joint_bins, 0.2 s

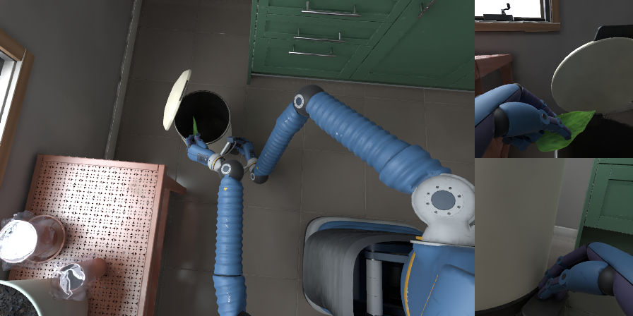R joints 80 47 -118 84 2 -94 -170, 665 -543 36, 62 -35 -71, -5 -91 40, 0, tips 14 35 144, 23 45 143, 6 45 142, -10 47 136. L joints 97 -6 -93 78 2 -56 128, 800 -465 435, 27 -68 -68, -96 -12 -26, 0, tips 19 -38 144, 16 -48 140, 6 -37 65, -10 -36 58. Torso joints 12. Camera 615 -169 1501, 2 -21 -98, -100 -9 0

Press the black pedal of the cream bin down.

128 128 128 128 128 128 128 0 128 128 128 128 128 128 128 128 128 128 128 128 126 125 130 118 129 155 107 0 128 128 128 128 128 128 128 128 128 128 128 128 128
